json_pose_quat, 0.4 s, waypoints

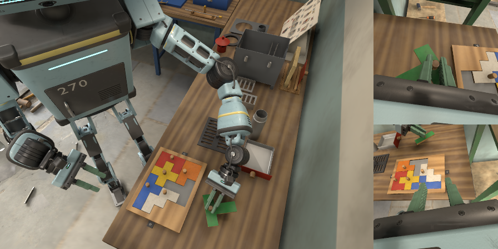R 374 -109 215, 57 58 -59, 71 -70 0, 37. L 606 183 97, 36 -73 -59, -90 -44 0, 14. Base. Camera 781 -24 940, -51 31 -80, 52 85 0
{"right": {"position": [0.374, -0.109, 0.215], "rotation": [0.177, -0.821, -0.344, -0.419], "gripper": 0.037}, "left": {"position": [0.606, 0.183, 0.097], "rotation": [0.240, 0.754, -0.473, 0.387], "gripper": 0.014}, "base": [0.000, 0.000, 0.000]}

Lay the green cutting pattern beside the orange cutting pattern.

{"left": {"rotation": [0.240, 0.754, -0.473, 0.386], "gripper": 0.000}, "base": [-0.005, -0.060, 0.053]}
